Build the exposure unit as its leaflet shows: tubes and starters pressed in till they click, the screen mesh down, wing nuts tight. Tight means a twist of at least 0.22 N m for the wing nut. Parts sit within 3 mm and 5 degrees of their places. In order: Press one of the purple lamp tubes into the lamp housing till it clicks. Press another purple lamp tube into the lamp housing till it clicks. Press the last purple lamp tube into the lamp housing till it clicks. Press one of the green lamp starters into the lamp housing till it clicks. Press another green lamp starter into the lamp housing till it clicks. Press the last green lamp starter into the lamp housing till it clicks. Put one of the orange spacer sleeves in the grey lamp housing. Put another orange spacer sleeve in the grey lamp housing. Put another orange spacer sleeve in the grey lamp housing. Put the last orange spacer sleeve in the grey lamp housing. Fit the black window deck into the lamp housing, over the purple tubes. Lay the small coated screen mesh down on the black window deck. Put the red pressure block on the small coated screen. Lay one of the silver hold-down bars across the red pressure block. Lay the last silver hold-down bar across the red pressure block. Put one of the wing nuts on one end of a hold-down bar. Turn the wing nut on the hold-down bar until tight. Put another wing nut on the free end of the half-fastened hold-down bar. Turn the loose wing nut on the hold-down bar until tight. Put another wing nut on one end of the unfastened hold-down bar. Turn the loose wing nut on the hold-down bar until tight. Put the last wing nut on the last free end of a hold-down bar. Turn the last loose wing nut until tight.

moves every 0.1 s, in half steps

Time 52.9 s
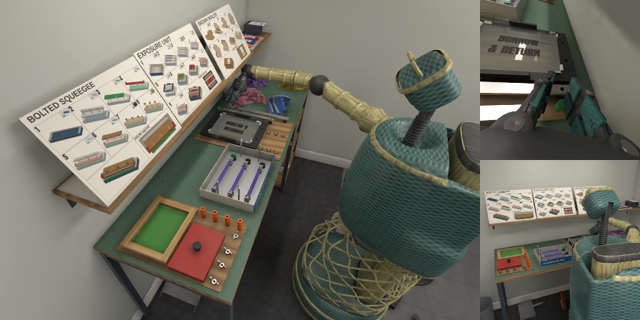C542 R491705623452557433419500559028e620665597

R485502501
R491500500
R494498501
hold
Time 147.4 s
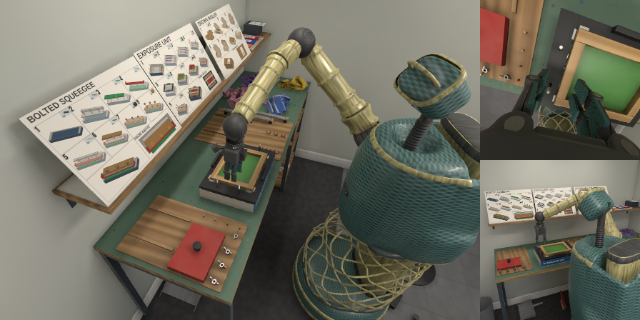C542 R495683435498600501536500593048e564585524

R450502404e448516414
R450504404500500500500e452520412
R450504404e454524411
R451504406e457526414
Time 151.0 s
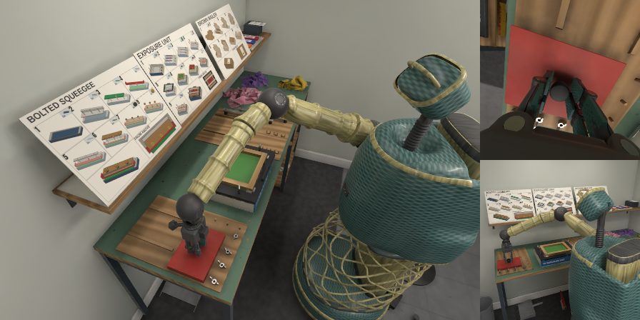C542 R463715373500600499536501593029e533619463

R502500499500500500490
R502500499500500500490
R502500499500500500490
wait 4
R500478500
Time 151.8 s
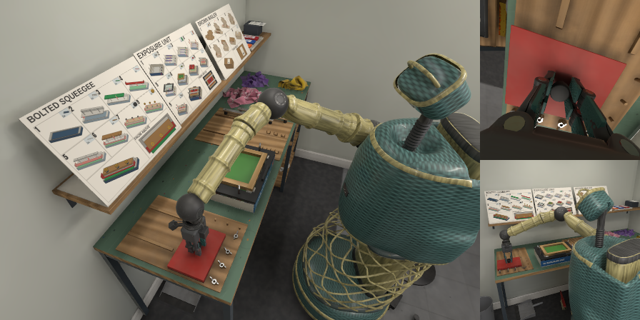C542 R463715373500600499536501593029e533619463

R500454500
R500422500e514468506
R500400500e517462507
R500392504e521456505
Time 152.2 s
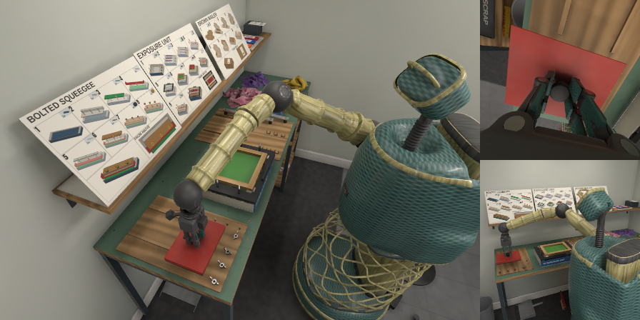C542 R463697373500600499536501593029e536612464

R502394508e522456509
R510402524e523452524
R520414546e525448546
R530440570e525450572
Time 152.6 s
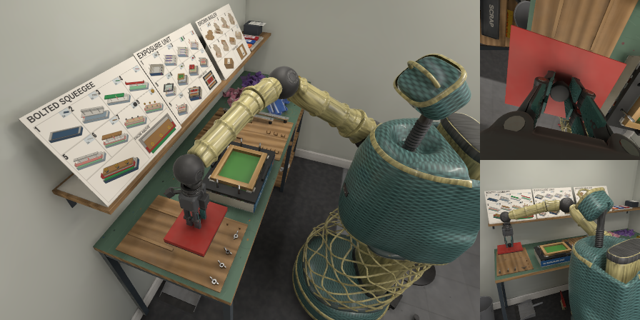C542 R466678381500600499536501593029e541601470

R537466587e526454588
R538484595e527462594
R539494597e529470595
R542498598e531474594
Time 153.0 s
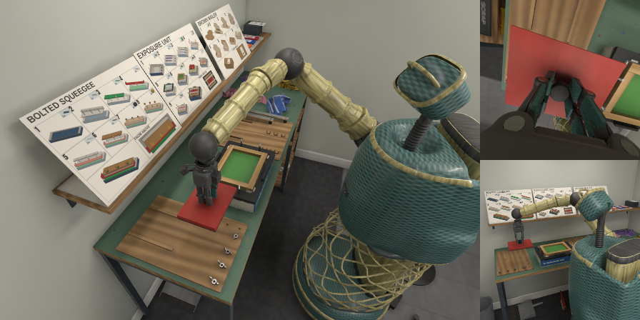C542 R475675401500600499536501593029e548592491

R542500598e533476593
R540500598e536480590
R542500598e537484589
R542498598e540488590
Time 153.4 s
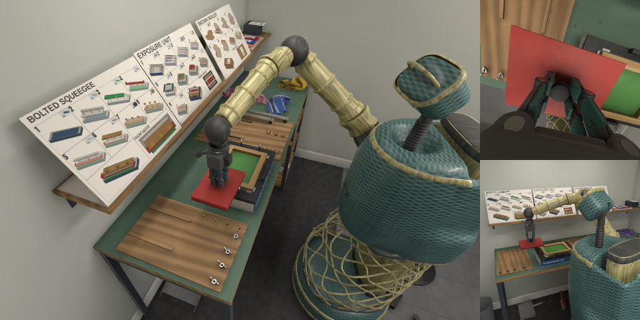C542 R484675423500600499536501593029e556588511

R542498598e544490588
R539500597e546494584
R539500597502498499500e548498583
R542500598e551500584
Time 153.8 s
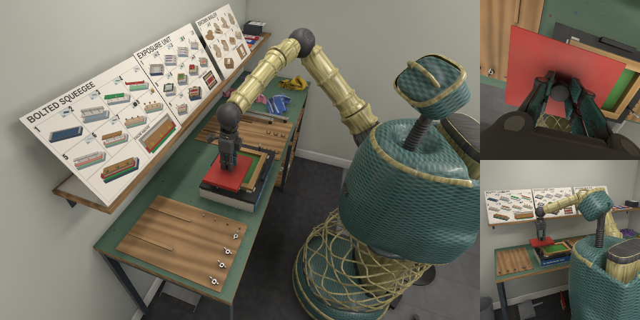C542 R493675444499600499535501594029e566586531

R542500598e554502585
R542502598e554508582
R539510592e552514577
R530526574
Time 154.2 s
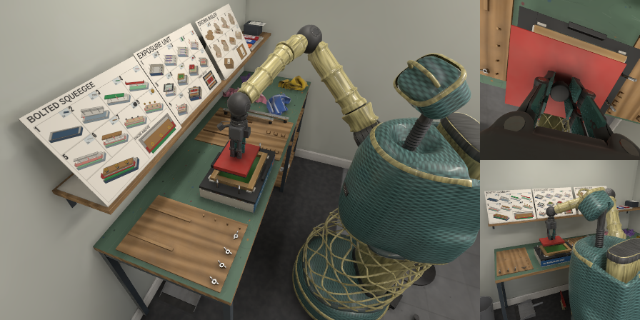C542 R502677465499600499535501594029e579588549

R521540552
R512542528
R505532511
R504522503e494512505
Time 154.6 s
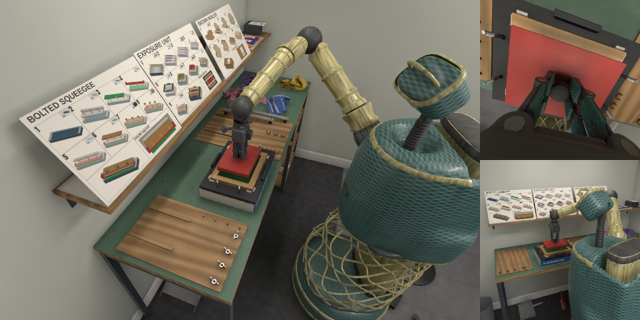C542 R504686470500600500535500594029e581591555

R503514501
R501508502
R500504500
R501502497
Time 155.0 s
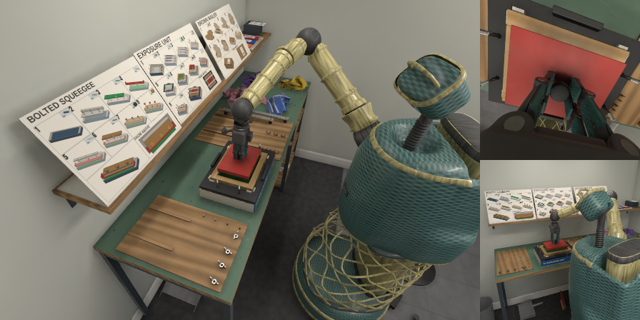C542 R504688471500600500535500594029e580592556

hold
hold
R500498500
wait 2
R501506497
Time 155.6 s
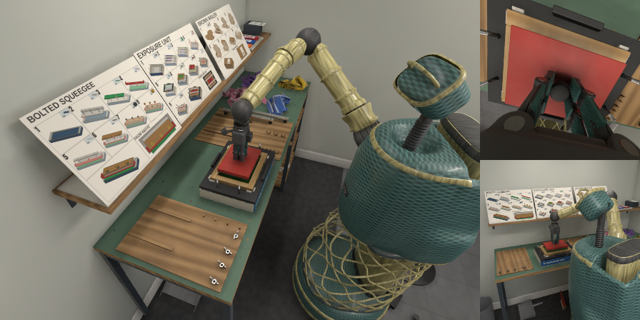C542 R504688470500600499535501594029e580592555

R501514497498498501500
R501516497
R502514499499500498500
R502514499
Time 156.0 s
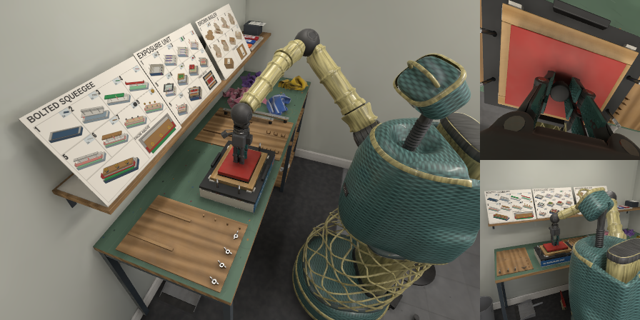C542 R504692470500600499535501594029e579593555

R499516498
R500516500
R502514499e495508503
R502506499e496508504
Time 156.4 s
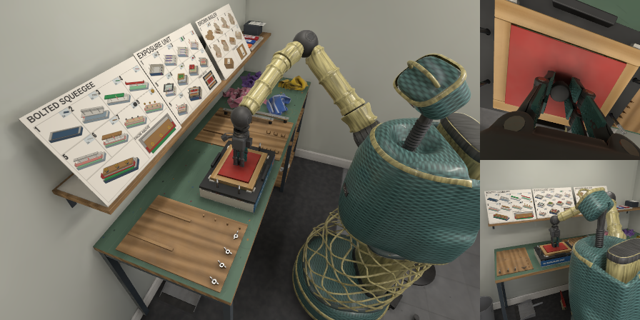C542 R504696470500600499535501594029e577595555

R500500500
hold
hold
hold
R500498500500500500511
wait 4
